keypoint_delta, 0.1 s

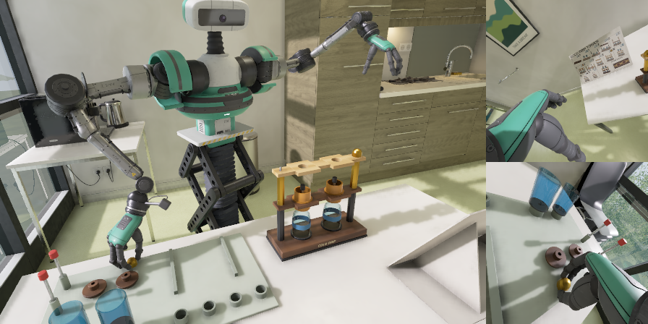R -353 545 617, -1 100 1, -55 1 -84, 22, tips 15 28 125, 24 65 125, 6 65 126, -10 40 66, -22 40 60. L 520 104 1096, 0 100 0, -61 0 79, 96, tips 15 12 123, 21 -106 124, 4 -106 125, -13 -107 122, -28 -104 102. Base. Camera 1309, -2 38 92, 100 5 0

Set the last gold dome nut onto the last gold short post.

R500500500491500486509500514t502515495i499496498m500495497r500500497l501500497 L500500500 B500500500
